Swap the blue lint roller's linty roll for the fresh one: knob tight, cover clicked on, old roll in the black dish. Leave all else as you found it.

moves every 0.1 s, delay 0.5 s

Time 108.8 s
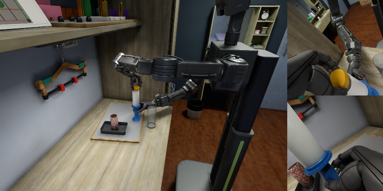C527 R490639470440526424421500562018t513521605i520552606m504552605r491536547l482535543e595622532 L490597469500600500434500425034t513484605i520437605m505437605r492465547l482465543e523546399

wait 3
L502499500500498500500t500494499i500503500m500503499
L502499500500496500500t501500500i500501500m500501500
L502499500500492500500t500501500i500499500m500499500
L501499500500485500500t500501500i500498500m500498500
L501499500500468500500t500501500i500497500m500497500
L501499500500450500500t501502500i500497500m500497500e512485463
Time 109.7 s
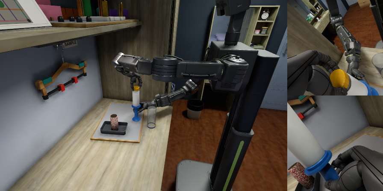C527 R490639470440526424421500562018t513521605i520552605m504552605r491536547l482535543e595622532 L490597469500600500433500426034t513484605i520437605m505437605r492465547l482465543e523546400

Rt498529489i498484494m501488495 L501499500500438500500t500506500i500495500m500495500r500501503l500500502
L502499500501434500500t500505500l500501502
L502498501502437501500r500501506l500502505e516455484
L502498502502442501500t500501500l500501503
L502498501502446500500
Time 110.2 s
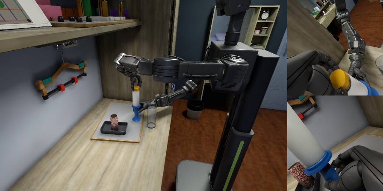C527 R490639470441526424421500562018t513521605i520552606m504552605r491536547l482535543e595622532 L490597469500600499447500415039t513487605i520435605m505435605r492465547l482465543e524546396

L503499501501448499500r500500502l500500501e507464517
L503498501501449500500r500500502l500500501e500490511
L501498501501444501500
L499498501501438502500l501500502
L498498501501433502500
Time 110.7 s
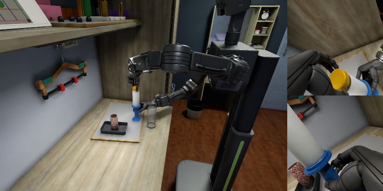C527 R490639470441526424421500562018t513521605i521552606m506553605r491536547l482535543e595622532 L490597469500600499531499405049t513492605i520430605m505430605r492466553l482467547e530531385

L499498502500432502500e491493552
L500499502499431501500e496485564
L501499501499431501500e504477574
L501499500499430501500e507482574
L502498500499431501500e511488572
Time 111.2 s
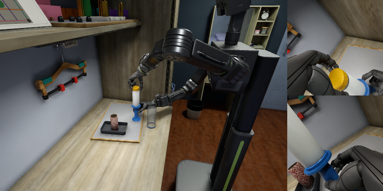C527 R490639469441526424421500562018t513521605i521552606m506553605r491536547l482535543e595622532 L491597468502600499589498454049t513492605i520430605m505430605r492466555l482467548e531523391

L502498501499446500500e510494556
L502498502500468500500
L502498501500486500500
hold
Rt499529489
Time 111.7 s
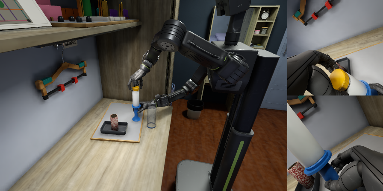C527 R490639470441526424421500562018t513521605i521552606m506553605r491536547l482535543e595622532 L490597469500600501588499548049t513492605i520430605m505430605r492466555l482467550e530517416

hold
hold
hold
L501500500
L501501499
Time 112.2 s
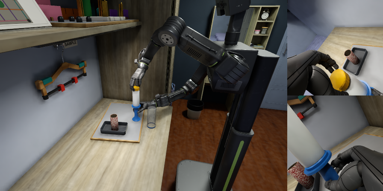C527 R490639470441526424421500562018t513521605i521552606m506553605r491536547l482535543e595622532 L490597469500600500556500583049t513492605i520430605m505430605r492466555l482467550e532515429

hold
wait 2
L500499500500501500500t500499500i500501500m500501500
L500499500500504500500t500494500i500507500m500507500
L500499500500511500500t500488500i500512500m500512500
L501499500500519500500
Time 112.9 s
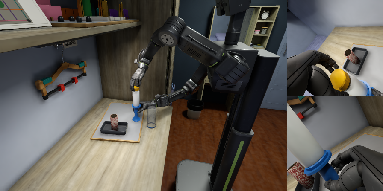C527 R490639470441526424421500562018t513521605i521552606m506553605r491536547l482535543e595622532 L490597469500600500555500583049t513492605i520430605m505430605r492466555l482467550e532515430

L501500499500535500500t500496500i499501500m500501500
L501500499500550500500t500492498i499502499m500501498r500500498l500500499e498495460
L502500499500562500500t500488497i499504499m500503498l500500498e494503444
L502500500500567500500r500500497e489522428
L502500500501568500500t500488498i499507499m500507499l501500498e490534422
Rt500529489i496484493 L501499499501568500500r500500498l501500498e495538424
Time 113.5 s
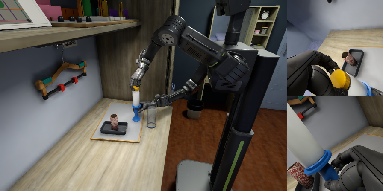C527 R490639470441526424421500562018t513521605i521552606m506553605r491536547l482535543e595622532 L490597469500600500567500574035t513486605i521438606m505438606r492466555l482467550e532514428

L501499499501568500500r500500498e501535435
L501500499501567501500t501488498r500500498l500500498
L500500499501565500500
L499500499502562501500r500500498l500500498
L498500500502561500500
